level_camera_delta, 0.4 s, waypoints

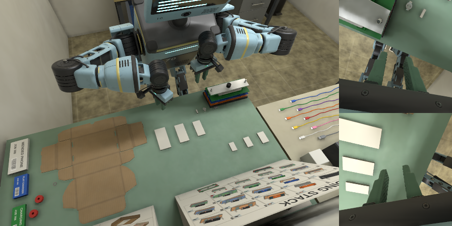R -41 731 494, 0 100 0, -69 0 72, 26. L 150 720 640, 0 100 0, -88 0 -48, 30. Base. Camera 867, 0 85 52, 100 0 0

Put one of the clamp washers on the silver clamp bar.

R501500500 L501500500 B497469517
